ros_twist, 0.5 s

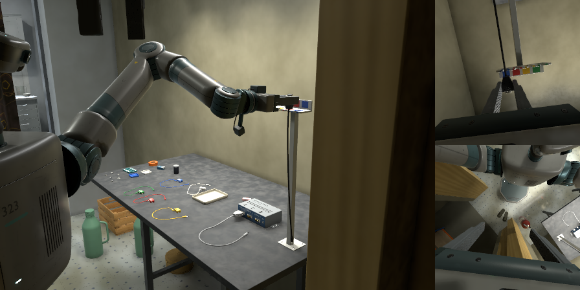R 354 -79 737, 0 0 -100, 0 100 0, 128. L 611 591 558, 69 72 -6, -72 69 0, 30. Base. Camera 557 -544 703, -15 96 -25, 99 15 -2

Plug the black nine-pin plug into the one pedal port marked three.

right_twist: {linear: {x: 0.000, y: 0.000, z: 0.000}, angular: {x: 0.00, y: 0.00, z: 0.00}}
right_gripper: {position: 0.128}
left_twist: {linear: {x: -0.092, y: 0.061, z: -0.080}, angular: {x: -0.50, y: 0.48, z: 0.00}}
left_gripper: {position: 0.000}
cmd_vel: {linear: {x: 0.000, y: 0.000}, angular: {z: 0.000}}
